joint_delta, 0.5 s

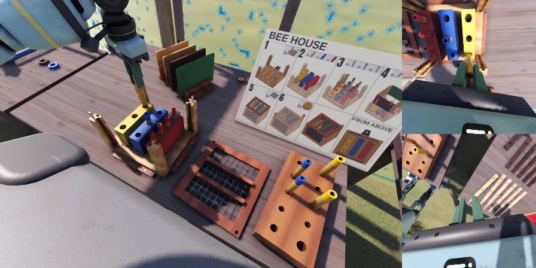R joints 153 65 -99 106 -69 108 -3, 438 -364 302, -1 0 -100, 72 -70 -1, 14. L joints 119 68 -78 103 94 -103 20, 480 402 182, -1 -1 -100, 25 97 -1, 17. Torso joints 386. Base. Head 29 52. Camera 188 36 482, 55 30 -78, 48 -88 0

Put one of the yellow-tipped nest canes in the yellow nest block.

L489508497511490515501483 B500500500
